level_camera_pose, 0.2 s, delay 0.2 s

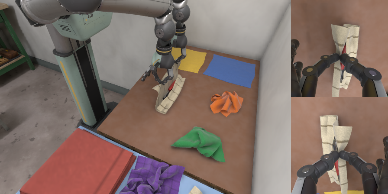R 64 492 605, 0 100 0, -89 0 45, 0, tips 0 -9 145, 23 82 144, 0 6 146, -23 78 145. L 147 493 774, 0 100 1, 89 0 -45, 0, tips 0 9 145, 23 -77 145, 0 -7 148, -23 -78 145. Base. Camera 1429, -1 70 71, 100 2 0
R516623401500600500411500545000t500500500i500500500m500500500r500500500 L537623443500600501589500455000t500500500i500500500m500500500r500500500 B500500500

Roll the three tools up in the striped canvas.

R518621400499600500411500545000t500517492m500477487r500501500 L539620442500600501589500455000t500482491i500499500m500526485
